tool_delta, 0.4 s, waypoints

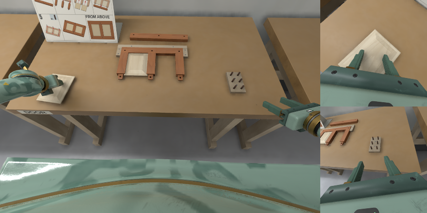R 405 464 260, -19 58 79, 97 0 23, 60. L -497 575 420, -24 79 56, 92 0 38, 55. Base. Camera 1470, 0 88 47, 100 0 0

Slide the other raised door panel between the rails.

R501500501500500500500 L423633454503497496501 B500500500
